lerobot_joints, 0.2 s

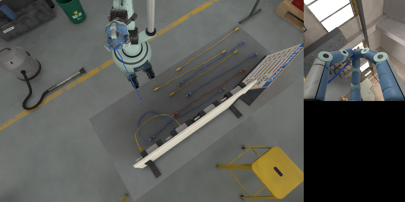R joints 32 -30 114 -8 -25 73, 396 -200 1569, 83 -41 39, -56 -69 47, 7, tips 0 -12 145, 7 4 144, -10 11 146. Torso joints 243. Base. Camera 844 -285 2083, -35 13 -93, 54 84 -8
{"j1.pos": 32.2, "j2.pos": -30.3, "j3.pos": 114.2, "j4.pos": -7.7, "j5.pos": -25.2, "j6.pos": 73.4, "grip.pos": 5, "thumb_x.pos": 0.0, "thumb_y.pos": -11.7, "thumb_z.pos": 145.3, "index_x.pos": 7.3, "index_y.pos": 4.1, "index_z.pos": 144.0, "middle_x.pos": -10.2, "middle_y.pos": 10.5, "middle_z.pos": 146.2, "t1.pos": 243.4, "forward.pos": 0.0, "left.pos": 0.0, "turn_left.pos": 0.0}

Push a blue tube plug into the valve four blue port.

{"j1.pos": 25.4, "j2.pos": -27.8, "j3.pos": 112.9, "j4.pos": 24.3, "j5.pos": -28.1, "j6.pos": 37.7, "grip.pos": 0, "thumb_x.pos": 0.0, "thumb_y.pos": -7.5, "thumb_z.pos": 143.0, "index_x.pos": 5.6, "index_y.pos": 3.0, "index_z.pos": 142.9, "middle_x.pos": -6.8, "middle_y.pos": 6.5, "middle_z.pos": 144.2, "t1.pos": 243.4, "forward.pos": 0.0, "left.pos": 0.0, "turn_left.pos": 0.0}
